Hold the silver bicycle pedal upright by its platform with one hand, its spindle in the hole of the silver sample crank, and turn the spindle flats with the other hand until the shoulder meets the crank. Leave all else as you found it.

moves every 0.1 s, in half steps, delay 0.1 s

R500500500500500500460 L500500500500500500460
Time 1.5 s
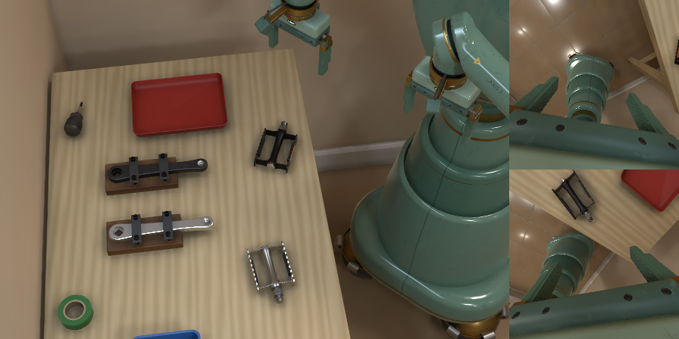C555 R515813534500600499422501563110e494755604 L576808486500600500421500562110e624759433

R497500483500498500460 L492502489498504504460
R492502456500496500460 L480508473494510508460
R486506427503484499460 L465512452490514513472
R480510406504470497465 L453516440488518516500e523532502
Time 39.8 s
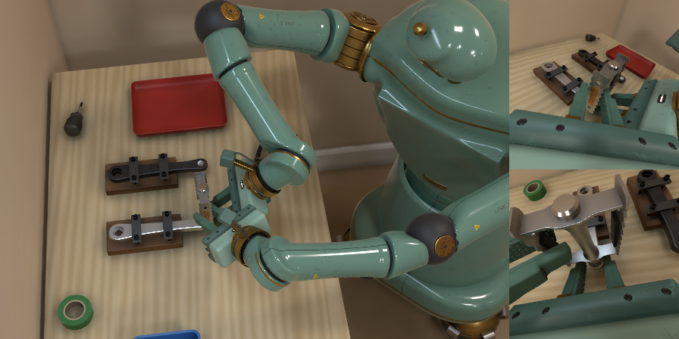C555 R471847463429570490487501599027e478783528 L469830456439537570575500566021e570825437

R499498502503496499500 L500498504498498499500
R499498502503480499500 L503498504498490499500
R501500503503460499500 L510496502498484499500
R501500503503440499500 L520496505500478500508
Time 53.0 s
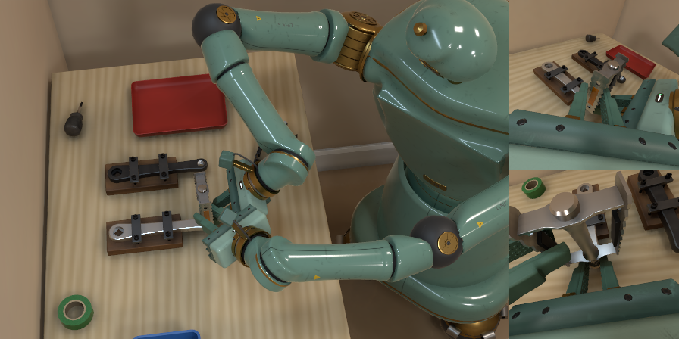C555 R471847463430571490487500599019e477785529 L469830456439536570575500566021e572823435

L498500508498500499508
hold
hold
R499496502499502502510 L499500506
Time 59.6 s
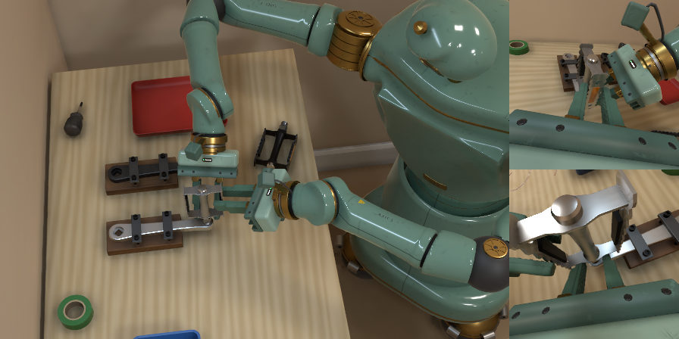C555 R470847464499571430400500500027e470811574 L476830464411538526529500596022e589810415

R498494499498450499500e496498489 L494496508502468501508
R502494501498470499500 L496496505501480503500
R502494501498488499500
L501496498
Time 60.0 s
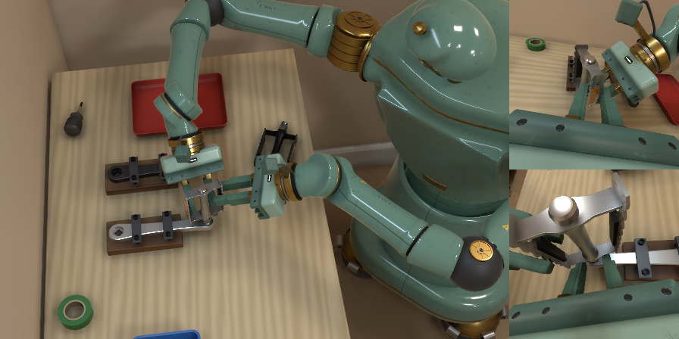C555 R469846464521571432404500471027e470811572 L475830466408537510511500599021e584815419

hold
hold
hold
R503496499499500502484
R503496499500504500500 L501498498500500500500
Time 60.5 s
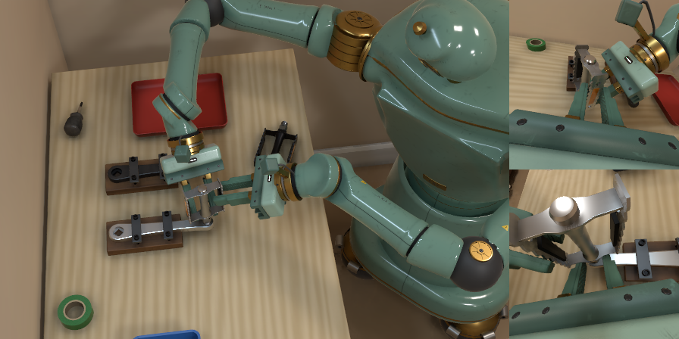C555 R469846464521570432405500470027e470811572 L475830466408537510511500599021e584815419

R502498496500518500500 L502498496500510500500
R502500496499536502500 L504500491501522498500
R502502496499554502500 L506502487501532498500
R502502496500566500500 L505504485501538498500
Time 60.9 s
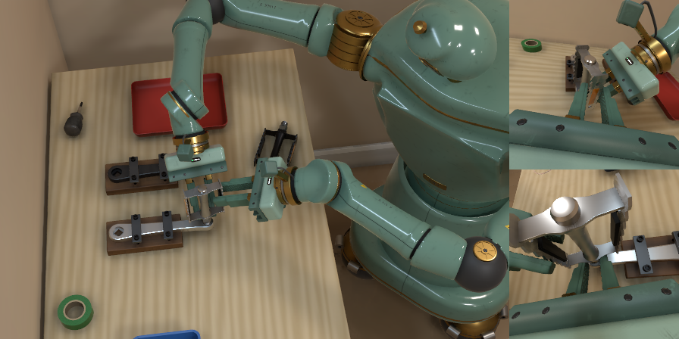C555 R469846464512571430402500483019e470811574 L475830465409538518519500598021e586814417

R502500496500568500500 L502502481501534498500
R500500496499568502500 L499498479500528500500
R500500496497570501500e490474447 L495498478500526500508
R500498496497572501500 L490498480502526501500
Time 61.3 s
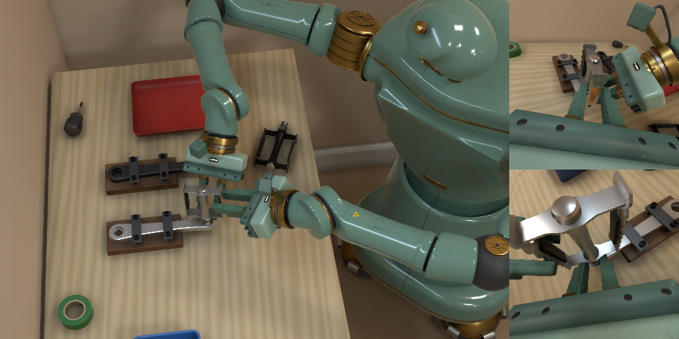C555 R470846464478571434405500532019e470808571 L476830461416538540543500590023e589810415

R498498495496574503500 L484500482502526501500
R498498495496576503500e502442390 L481500484500526500500
R498498495496576503500 L478502490500526500500
R496498494498576504500 L477502493500526500500
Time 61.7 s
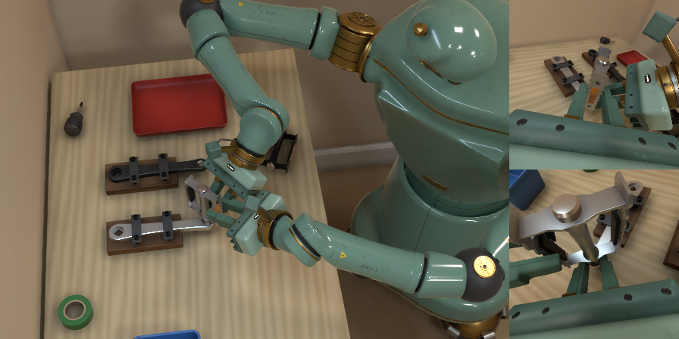C555 R471847464446571455435500576019e469799553 L474830457426538556560500580023e585823418

R495498496498568504500 L477504498500524500500
R495498497496556503500 L479504501500520500500
R495498497496534503500 L488504506500512500500
R494498499498516504500 L495504506498506499508
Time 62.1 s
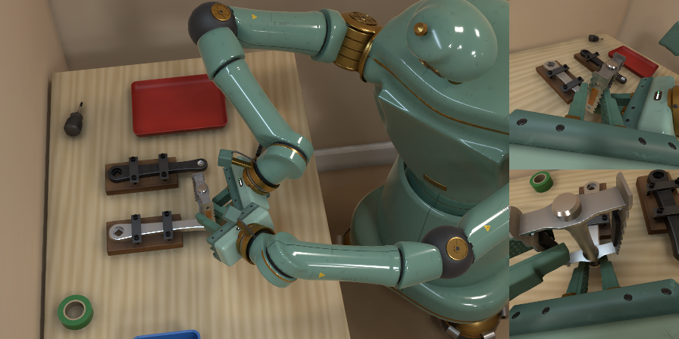C555 R471847463431571487481500598019e475787531 L469830456437537568573500568022e574822431

hold
hold
hold
hold
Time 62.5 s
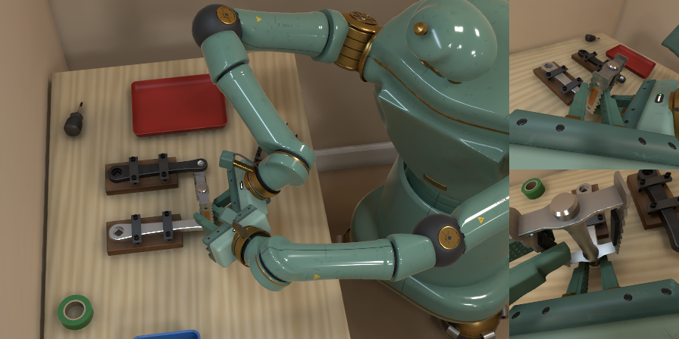C555 R471847463430571491487501599018e477786529 L469830456439537570575500566021e572821434

hold
R497496501501500503510
R499496502502498501509 L497502505499498497500
R501496503502484501500 L502500505499492497500
R501496503501466503500 L506500505498486499500
R499496502499448502500 L514500507500482500500
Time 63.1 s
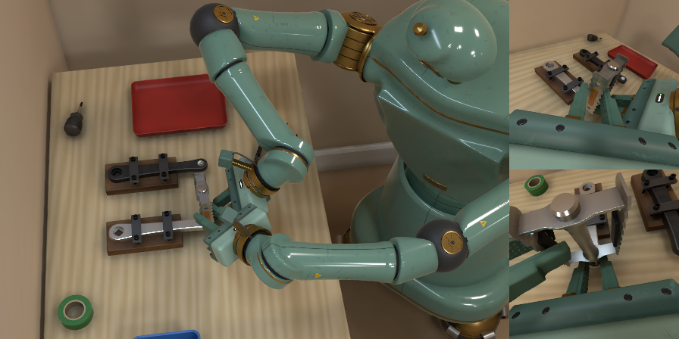C555 R471847463431571485479500598027e476787531 L469830456436537567573500569021e573822432

R500498504500434500500 L523498509501478498508
R500500504503430499500 L523498511501476498500
R500500504503426499500 L523496513500476500508e544478454
R498500504501426498500 L522496515500476500500
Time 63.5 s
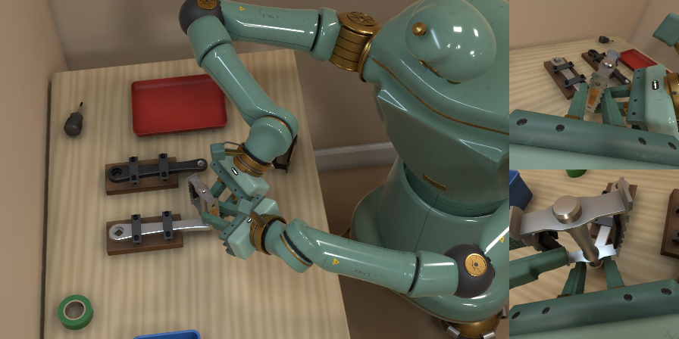C555 R470847464448571453432500574027e468801554 L473830457424538553558500582023e585823418

R498500504501426498500 L520496518501476498500
R498500504501428498500 L514496522501476498500
R499500502501428498500 L508498521500474500500
R499498502498438499500e511512543 L505500518500476500500
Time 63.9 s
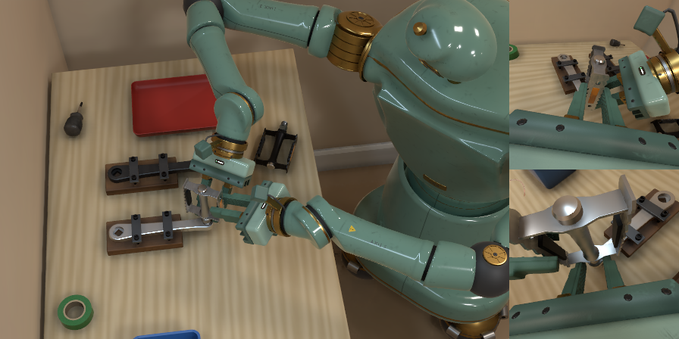C555 R470847464479572433405499530027e470809572 L475830461415538538541500591023e589807415

R499498502498450499500 L504500515501478498500
R500498500499456497500 L502500514501478498500
R500500500501458498500 L498498513502476501500
R500498500500458500500 L498498510501474503500
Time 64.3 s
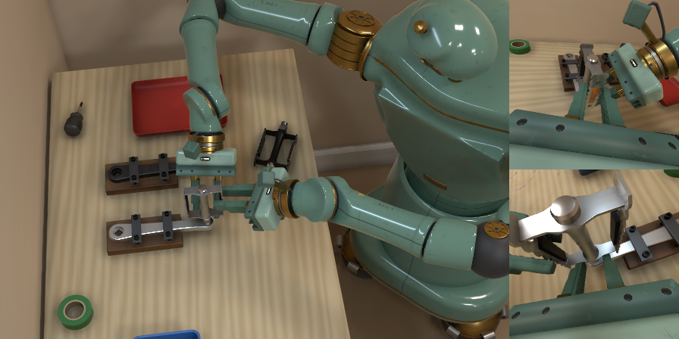C555 R469846464502571430400500497027e470811575 L476830464411538524526500596022e588804417

R500496500498466499500 L497496507501478503500
hold
R502498501500496500500 L500496500500498500508
hold
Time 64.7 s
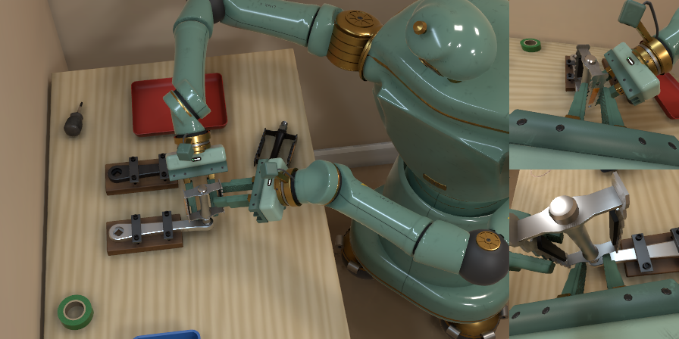C555 R469846464513570430402500482027e470811574 L475830465409538516517500598021e586808418

hold
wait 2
R502498501499500502481
hold
R501498498500500500500
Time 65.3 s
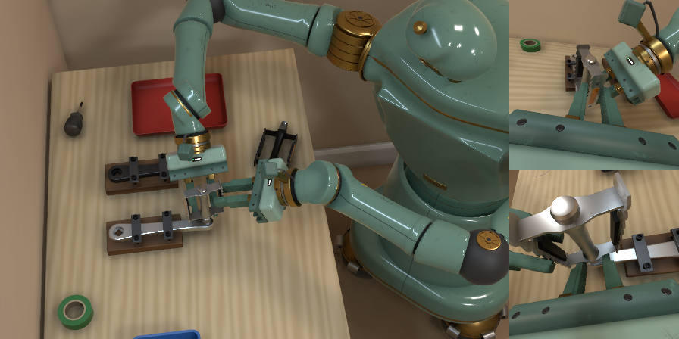C555 R469846464513570430402500482018e470811574 L475830465409538516518500598022e586808418

hold
R501498498500510500500 L502498496502504501500
R501498498500526500500 L503500493502514501500
R501498498500536500500 L504502491500522500500
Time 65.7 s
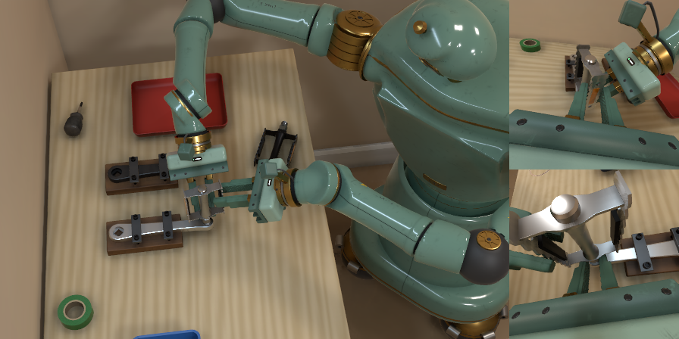C555 R469846464511571430401500484017e470811574 L475830465409538517519500598022e587808418

R502500496500538500500 L503504493499524497500
R502500496499538502500 L502502490501522498500
R502500496497538501500 L500500487500518500500e505504494
R502500496498548499500 L498498481500520500500e504574478
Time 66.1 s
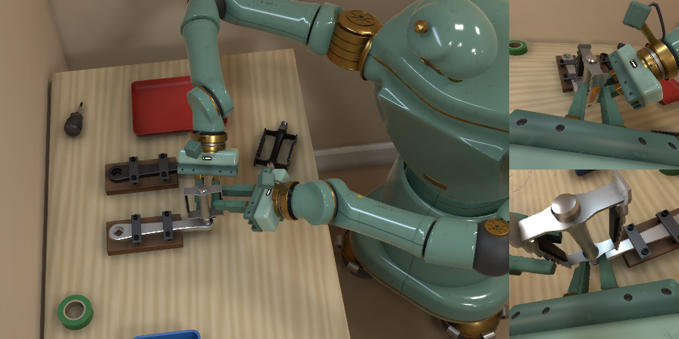C555 R470846465492571430401499511016e470810575 L476830463413537532535500594022e589799418

R503500495500562500500e490472455 L495498478501524498500e497600483
R501500494499568502500 L491498478502526501500e489586499
R501498494498570504500 L487498481502526501508e480572515
R499498493496570503500 L483500485502524501500e472552526
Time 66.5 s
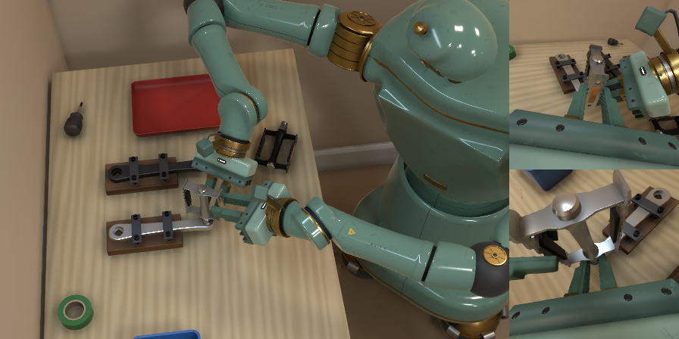C555 R471847465464571440414500551015e469805566 L475830460420538546550500586023e589815415

R499498493496572503500 L483502490500524500500
R496498494496570503500 L481502493500524500500
R496498494496570503500e529436392 L479502497500526500500
R495498496496560503500 L479502499500522500500
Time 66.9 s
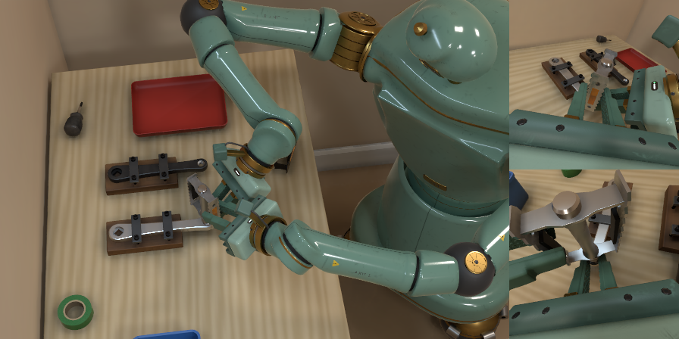C555 R471847464438571467452500588015e470794544 L472830457430538560565500576023e581823422

R495498496498550504500 L484502501500518500508
R495498497498530504500 L491504505501510498500
L497502505501504498508
R493498501501504503500 L497502505
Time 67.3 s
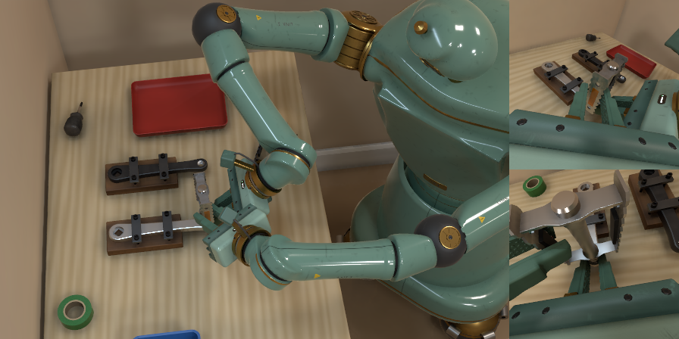C555 R472847463430571490486501599015e477785529 L469830456439537570575499566022e572821434

hold
hold
hold
R493498501501502503512
hold
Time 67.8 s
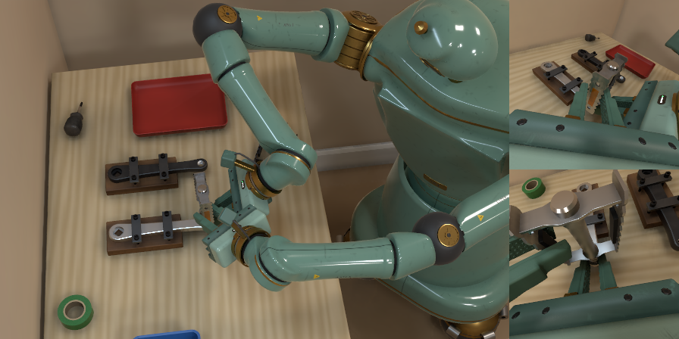C555 R472847463430571490487501599015e477785529 L469830456439537570575500566021e572821434

R493498501502502501500
R497500501
R499500502501496498500 L500500504498496499500
R499500502503480499500 L505498503497490501500
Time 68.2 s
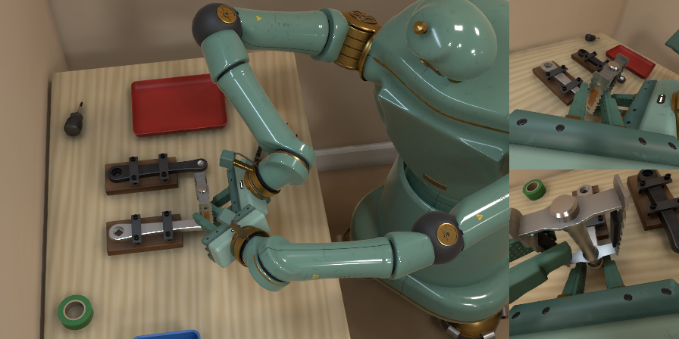C555 R471847463430570490487501599027e477785529 L469830456439537570575499566021e572820435

R499500502503458499500 L513498504498484499500
R499498502503438499500 L522496506500478500500
R500498504501424498500 L524496509500474500500
R500498504501418498500 L527494513500472500500
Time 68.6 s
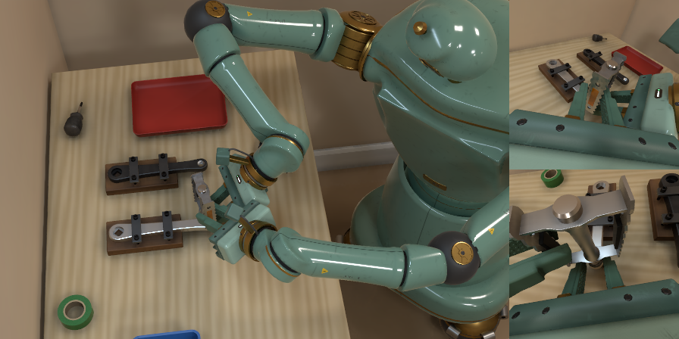C555 R470847463436571471459500591027e471792540 L470830456431538562567500574022e579823425

R500498504500416500500 L525494517503472499500
R499500502500416500500 L520494518502472501508
R499500502501420498500 L515496520500474500500
R499498502501432498500 L508498520500476500500e507410503
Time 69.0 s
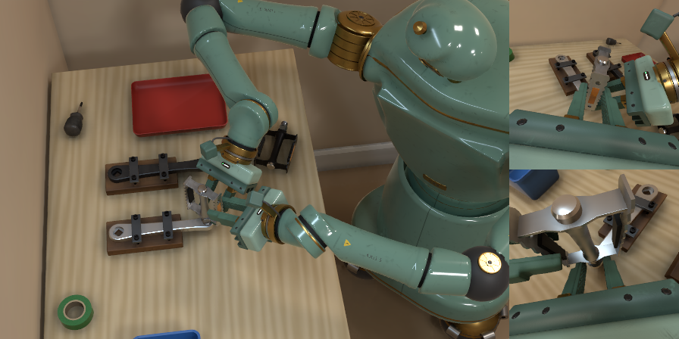C555 R470847464467571438411500546027e469808569 L475830459418537543547500588023e589812415

R499496502498442499500 L505500518501476498500e503422512
R500498500498448499500 L504500515501476498500e496472509
R500498500501450498500 L501500516501474498500e492520503
R500498500501452498500 L498498513502472501500e488540503
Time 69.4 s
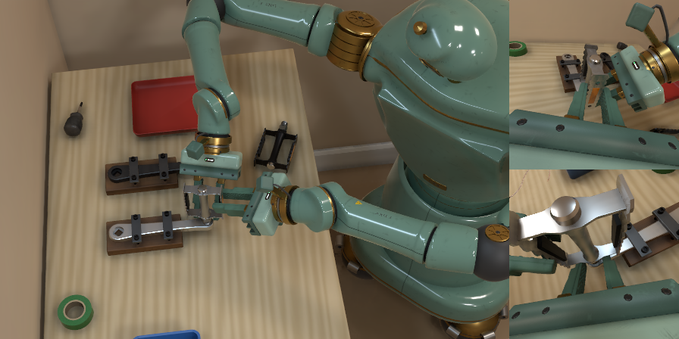C555 R470846464492571430401500511027e470811574 L476830463413538531533500594023e589803417

R501498498500468500500 L497496507501482503508
hold
hold
L501498498
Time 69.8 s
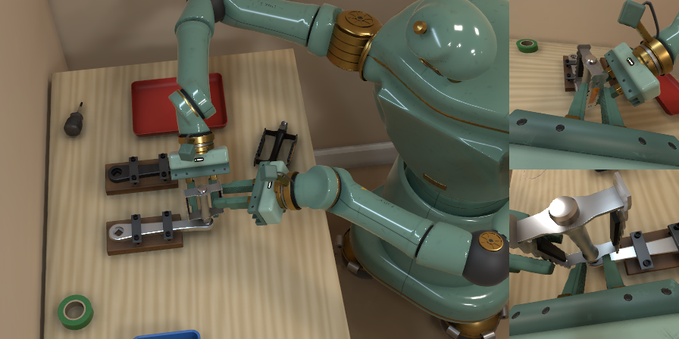C555 R469846464509571430401500488027e470811574 L475830465409537520521500598022e587808417

hold
hold
R501498498500500500484
R502498496500504500500
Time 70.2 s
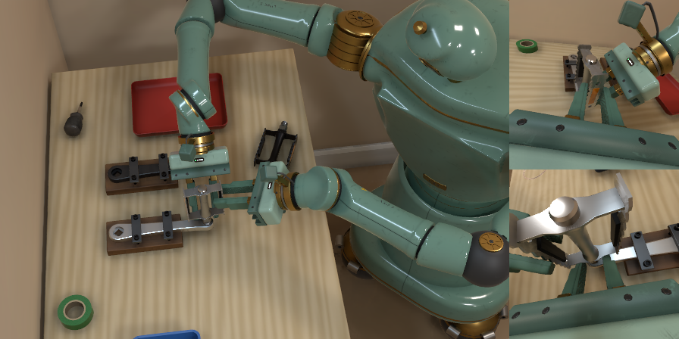C555 R469846464509571430401500488027e470811574 L475830465409537520522500598022e587808417

R502498496499520502500 L502500496501510498500
R502498496499538502500 L503502493501522498500
R502498496499544502500 L502502490501524498500
R502498496499544502500 L502502487500520500500e506474501
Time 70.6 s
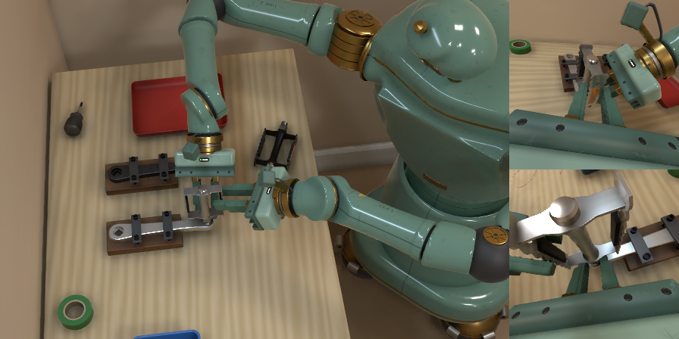C555 R470846464496571430400500505019e470811574 L476830463412537529532500595022e588804417

R502498496499544502500e496484480 L500498487498518499500e502524490
R500498496499548502500 L498498486500520500500e499574484
R500498496499560502500 L493496481500524500500e493592492
R500498496498574504500 L490498480502528501500e483588507
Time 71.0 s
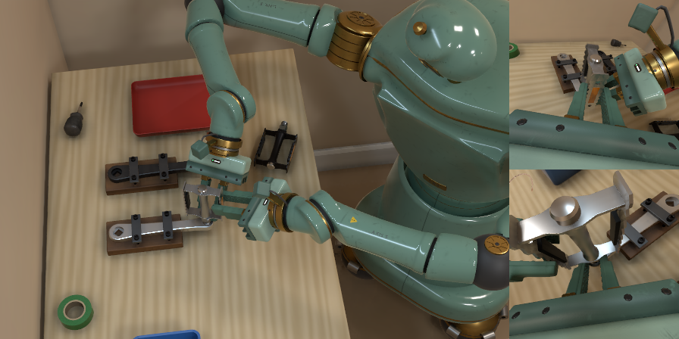C555 R470847464469572437411501545019e469806568 L475830460419538544548500588023e589813415

R500496496496580505500 L484498482502528501500
R498496495496580505500 L480500486502528501500
R498496495496582503500e519432372 L477502489500528500500
R496496494496578503500 L475502492500528500500
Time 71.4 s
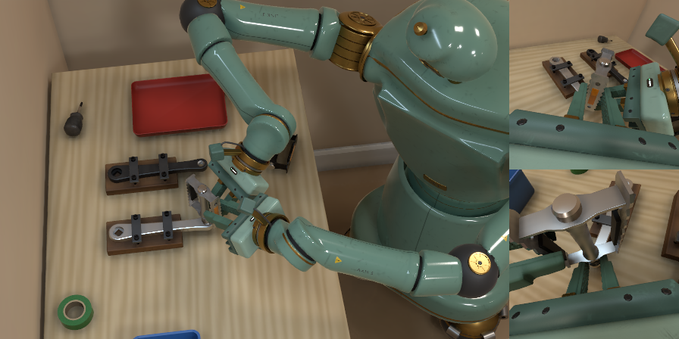C555 R471847464441572462446500584019e469798551 L472830457428537559564500577023e584822419

R495496496496566505500 L479502499500524500500
R495496497497550505500 L485504504502518501500
R495496497497526505500 L495504506500508500508
hold
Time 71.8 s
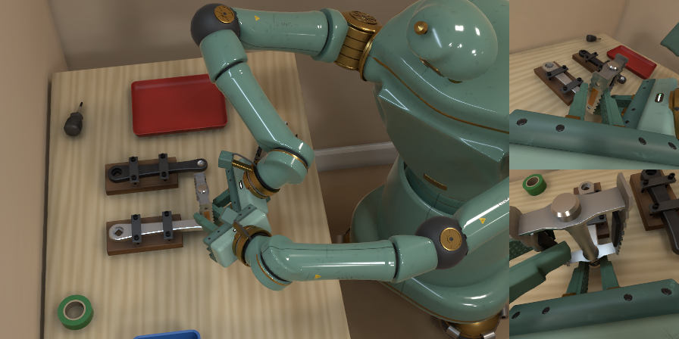C555 R471848463431571490487500599019e477786529 L469830456439536570575500566021e572821434

L497502505
R496496500
hold
hold
R497496501501502503510
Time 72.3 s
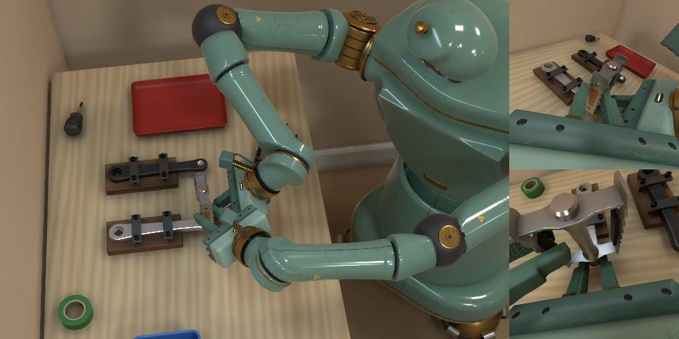C555 R471848463431571491487501599018e477786529 L469830456439536570575500566021e572821434

R500496500501498503509 L497502505499498497500
R502496501501482503500 L503500504497492496500
R504496502502462501500 L511500505499484497500
R501496503500440500500 L519498507498478499500
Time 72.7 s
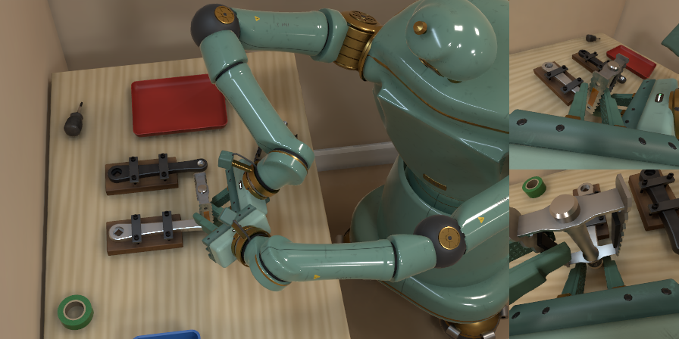C555 R471847463431571485478500598027e474788534 L469830456436538567573500569021e576822429

R498498504500424500500 L524496509500474500500
R497498505500418500500 L525496512500472500500
R500498504500416500500 L525494517502472501500
R499498502500414500500 L521494521501472498508
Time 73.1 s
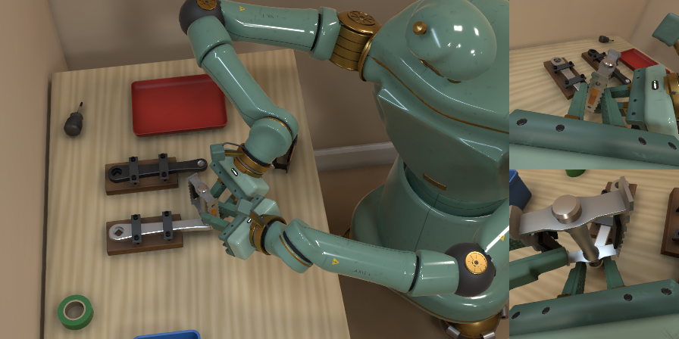C555 R471847464445571456437500578027e468799552 L472830457425538555559501580023e584822419

R498498504500418500500 L516496523501474498500
R498498504500430500500 L510498520502476501500
R499498502498442499500 L507498517502476501500e503412512
R498498499499450497500 L506500516501478498500e497454512
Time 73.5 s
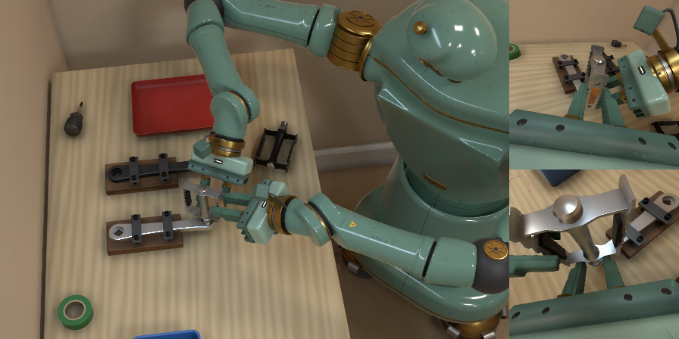C555 R470847464477571433405499531027e470809572 L475830461416537539542500591023e589808415

R497498501501452498500e503502512 L503500517501478498500e494508504
R497498501500452500500 L499498515500474500500e488538503
R500498500500462500500 L498496508502476501500e488536503
R500498500500480500500 L498496504502488501508e492518503
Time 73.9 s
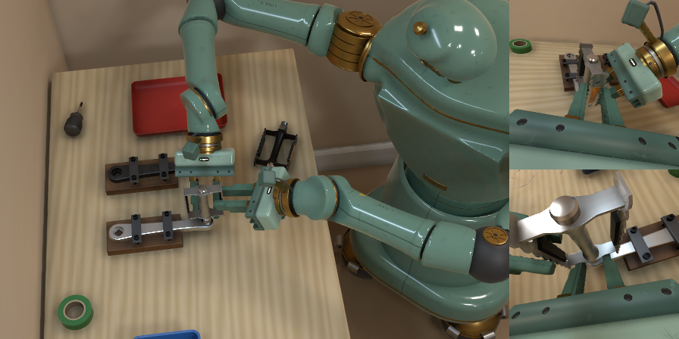C555 R470846464503571429400500496027e470811575 L476831464411538524526500597022e588805417

hold
hold
hold
hold
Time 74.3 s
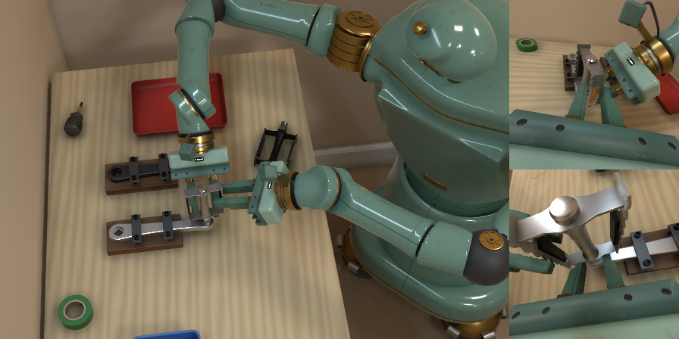C555 R469846464509571430401500488027e470811574 L476830465410538520521500598022e587807417

hold
R503498499500500500481
hold
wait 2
R501498498499510502500 L500498496500504500500
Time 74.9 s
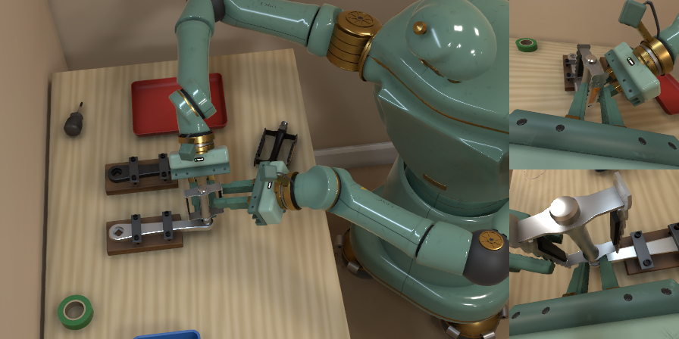C555 R469846464509571430401500488018e470811574 L476830465410538520521500598022e587807417

R503500499499530502500 L502500492500516500500
R503500499499542502500 L502502490500524500500
R504500497499544502500 L500500487500522500500e508466502
R502498496500544500500 L499498484500520500500e505528489
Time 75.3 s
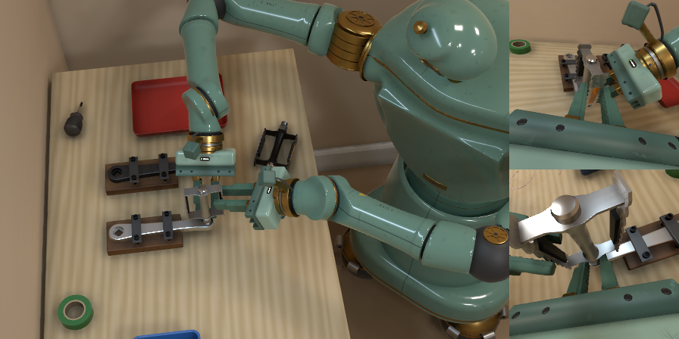C555 R470846464495571429400500506018e470810575 L476830464412538529532500595022e589803417

R502498496500544500500 L498498481500520500500e501578483
R502500496499556502500 L494498480502524501500
R502498496496572503500 L491498478502526501500
R503498495496578503500e492450401 L485500480502528501508
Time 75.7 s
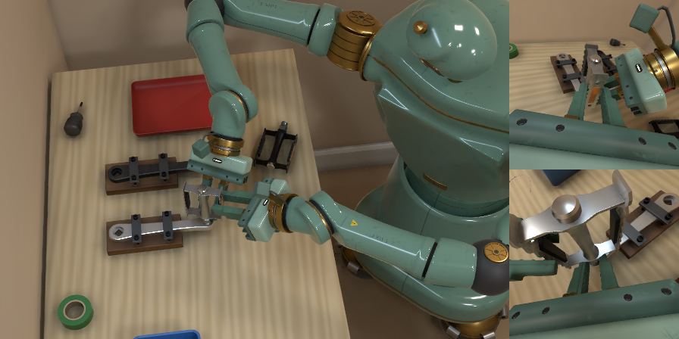C555 R470847464471571436409500542017e469807569 L476830461418538543547500588023e589814415

R501498494497580501500 L480500486502530501500
R499498493499582502500 L477502489502530501500
R497498492496580503500 L477502493502528501500
R497498492496568505500 L479502499500524500500
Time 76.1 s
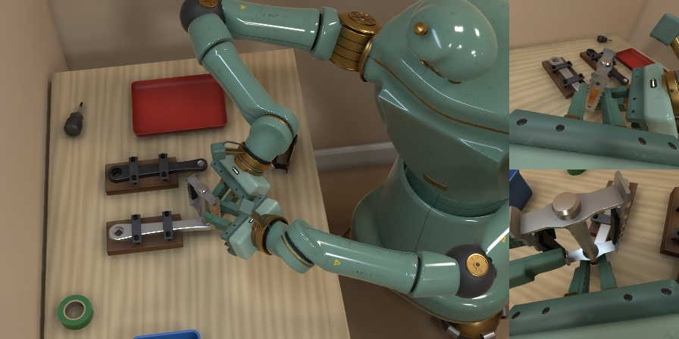C555 R471847464437572469456499590015e472792539 L472830456431537562567500575023e579824425

R496498494496554503500 L483502503500518500508
R495498496496532503500 L490502506500512500508
R495498497499512502500 L497502505501506498508
hold
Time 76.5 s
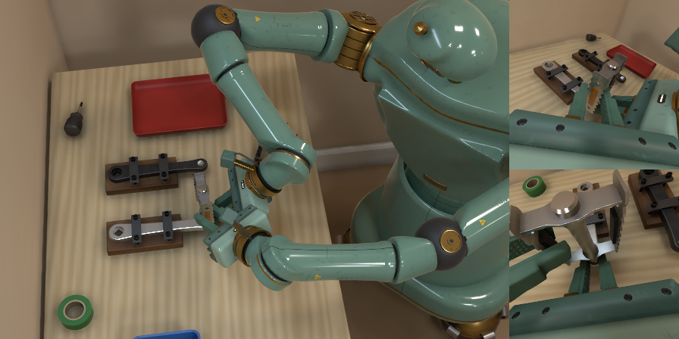C555 R472847463430571490486501599015e476786529 L469830456439537570575500566022e573822433

L497500507498498499500
hold
hold
R494498499501500503512
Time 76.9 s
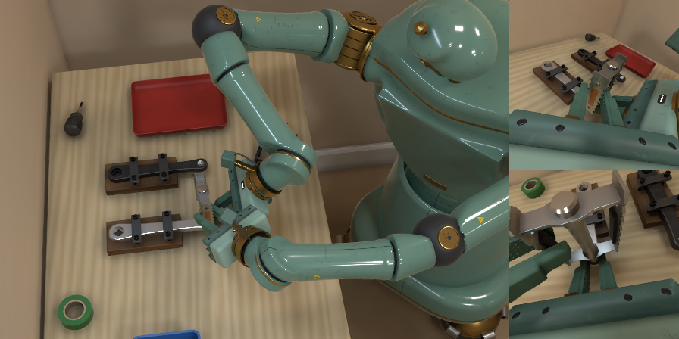C555 R472847463430571490487501599015e477786529 L469830456439537570575500566021e572821434

hold
L497500505
R499500502503486499500 L503498504498492499500
R499500502503468499500 L509498504498486499500
